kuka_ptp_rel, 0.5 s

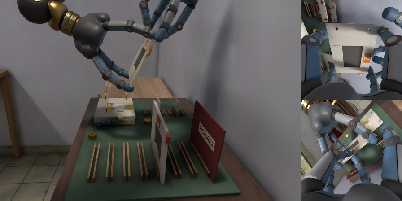R joints 14 97 -99 66 121 -101 51, 697 -14 1191, -44 1 -90, 90 2 -44, 6, tips 0 -12 178, 116 0 177, -1 13 178, -116 0 177. L joints 9 104 -130 129 23 -95 3, 659 -10 1120, 91 0 -42, 30 71 64, 185, tips 0 106 179, 97 -1 180, 3 -98 180, -99 3 180. Torso joints 454. Base. Camera 613 -627 1217, 13 93 -34, 99 -12 5

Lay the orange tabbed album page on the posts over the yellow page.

R: PTP_REL {A1 13.86, A2 3.67, A3 -0.56, A4 16.94, A5 -8.15, A6 11.29, A7 1.07}
R: GRIP(8.0)
R: SET_thumb({thumb_x 0.0, thumb_y -0.9, thumb_z 1.0})
R: SET_index({index_x 26.1, index_y 0.0, index_z -16.3})
R: SET_middle({middle_x -0.2, middle_y 0.6, middle_z 1.5})
R: SET_ring({ring_x -26.0, ring_y 0.0, ring_z -15.7})
L: PTP_REL {A1 10.30, A2 0.63, A3 5.97, A4 3.14, A5 9.87, A6 12.94, A7 -8.17}
L: GRIP(170.0)
L: SET_index({index_x 0.2, index_y 1.4, index_z 0.0})
L: SET_middle({middle_x -1.1, middle_y 0.9, middle_z 0.0})
L: SET_ring({ring_x 0.0, ring_y -1.1, ring_z -0.8})
